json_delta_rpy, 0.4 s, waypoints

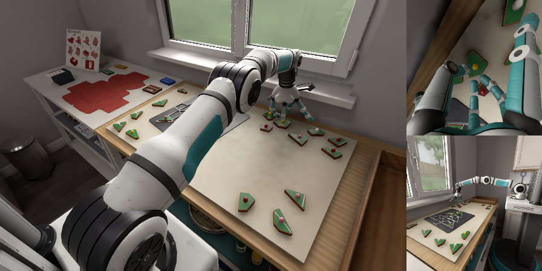R 838 46 74, 13 -4 -99, -96 25 -13, 24, tips 0 -20 147, 107 -35 135, 12 16 146, -12 16 146, -113 -36 129. Base. Camera 44 -211 613, 56 53 -63, 64 -76 -7

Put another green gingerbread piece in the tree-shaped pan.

{"arm": {"position": {"x": 2.7, "y": -3.1, "z": -2.2}, "rotation": {"roll": 0.2, "pitch": -0.2, "yaw": 0.4}, "thumb": {"thumb_x": 0.0, "thumb_y": -0.1, "thumb_z": 0.0}, "index": {"index_x": 3.7, "index_y": -1.3, "index_z": -3.6}, "middle": {"middle_x": 0.1, "middle_y": 0.1, "middle_z": 0.0}, "ring": {"ring_x": 0.3, "ring_y": -0.4, "ring_z": 0.1}, "little": {"little_x": 0.4, "little_y": 0.1, "little_z": 0.3}}, "base": {"forward": -0.1, "left": 0.2, "turn_left": 0.0}}
